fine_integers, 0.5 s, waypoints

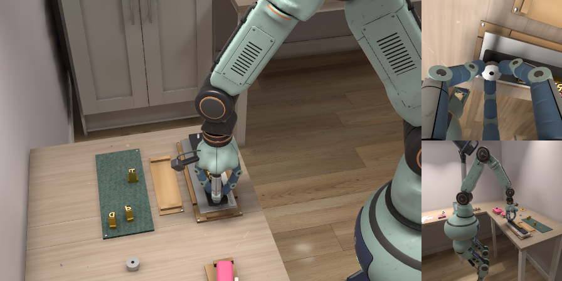R 369 -57 60, 0 1 -100, 2 -100 -1, 20, tips 0 -18 146, 14 10 146, -16 6 146. Base. Camera 320 775 922, 6 -76 -65, -100 -7 0
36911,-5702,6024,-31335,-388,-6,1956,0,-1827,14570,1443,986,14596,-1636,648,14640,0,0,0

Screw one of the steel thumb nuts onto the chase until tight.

36924,-5686,6019,-26378,17021,70,492,0,-306,13831,-637,-127,13303,632,-232,13387,-10,9,0
